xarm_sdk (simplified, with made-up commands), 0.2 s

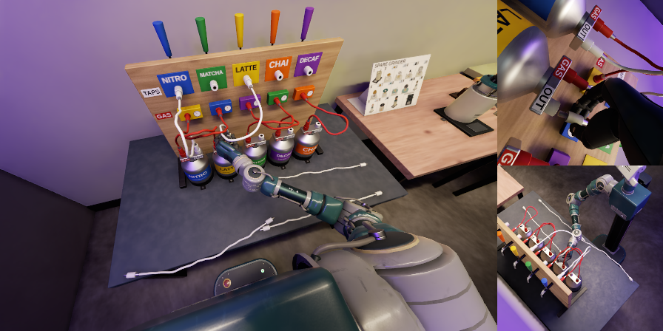R 590 -78 236, 94 -34 -3, 34 94 6, 11, tips 15 35 123, 22 61 125, 6 61 124, -10 43 56, -22 42 51. Base. Head -16 56. Camera 121 -23 721, 54 -15 -83, -28 -96 0
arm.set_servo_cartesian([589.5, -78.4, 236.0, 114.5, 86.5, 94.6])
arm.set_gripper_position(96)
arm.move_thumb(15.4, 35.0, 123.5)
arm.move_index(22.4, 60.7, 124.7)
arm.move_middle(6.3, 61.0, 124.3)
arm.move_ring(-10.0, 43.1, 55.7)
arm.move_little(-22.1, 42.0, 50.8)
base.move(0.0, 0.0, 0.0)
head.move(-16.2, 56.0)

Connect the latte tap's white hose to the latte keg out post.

arm.set_servo_cartesian([588.9, -78.8, 236.7, 103.4, 80.8, 83.5])
arm.set_gripper_position(3)
arm.move_thumb(19.3, 66.4, 108.6)
arm.move_index(20.2, 44.2, 117.7)
arm.move_middle(5.5, 45.2, 116.5)
arm.move_ring(-10.0, 42.6, 55.7)
arm.move_little(-21.4, 41.1, 50.7)
base.move(-0.1, 0.0, 0.0)
